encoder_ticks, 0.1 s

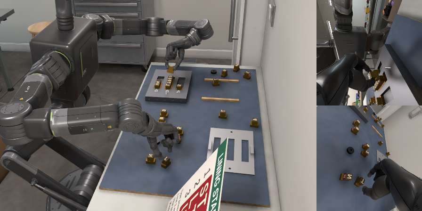R joints 125 81 -118 99 117 -56 -60, 478 -397 944, 24 -11 -96, 42 91 0, 17, tips 15 24 124, 15 69 125, 6 44 74, -10 40 66, -21 39 59. L joints 78 41 -65 80 140 -110 -139, 414 148 964, -14 -71 -70, 98 -1 -18, 7, tips 15 -31 124, 15 -61 125, 7 -45 62, -10 -42 56, -22 -42 51. Torso joints 232. Base. Camera 639 -1217 1670, -18 82 -55, 98 18 -5
3469,2967,704,3170,3375,1408,1361,17,15,24,124,15,69,125,6,44,74,-10,40,66,-21,39,59,2938,2517,1314,2956,3644,793,472,7,15,-31,124,15,-61,125,7,-45,62,-10,-42,56,-22,-42,51,232,0,0,2048

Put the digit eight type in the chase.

3465,2967,703,3172,3374,1413,1361,17,15,24,124,15,69,125,6,43,73,-10,40,66,-21,39,60,2937,2517,1314,2954,3642,792,470,0,16,-43,121,17,-51,122,7,-45,62,-10,-42,57,-21,-42,51,232,0,0,2048
